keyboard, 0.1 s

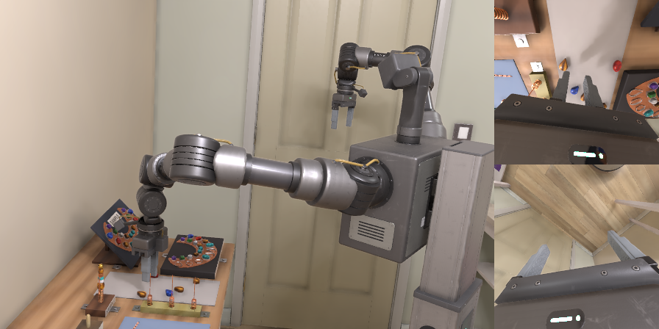R 388 285 1951, 0 100 0, -62 0 -78, 110. L -218 618 1246, 0 100 1, 31 -1 95, 27. Base. Camera 670, 2 23 97, 100 -7 0

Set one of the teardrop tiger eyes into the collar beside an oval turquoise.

L> a3 f6 s6 e1
